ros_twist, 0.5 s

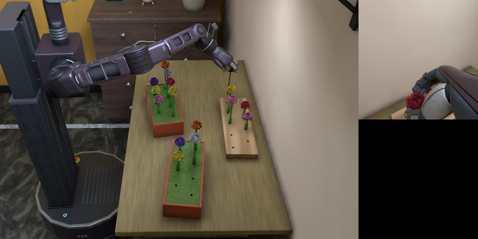R 710 -78 211, 46 33 -82, 57 -82 -1, 29, tips 13 19 104, 20 59 105, 5 62 105, -8 35 51, -18 34 46. Base. Camera 402 -1257 965, 6 76 -65, 100 -8 0

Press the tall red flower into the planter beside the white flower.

twist: {linear: {x: -0.031, y: -0.068, z: 0.190}, angular: {x: 0.00, y: -0.01, z: 0.00}}
gripper: {position: 0.015}
thumb: {thumb_x: 0.000, thumb_y: 0.000, thumb_z: 0.000}
index: {index_x: 0.000, index_y: 0.000, index_z: 0.000}
middle: {middle_x: 0.000, middle_y: 0.000, middle_z: 0.000}
ring: {ring_x: 0.000, ring_y: 0.000, ring_z: 0.000}
little: {little_x: 0.000, little_y: 0.000, little_z: 0.000}
cmd_vel: {linear: {x: 0.000, y: 0.000}, angular: {z: 0.000}}
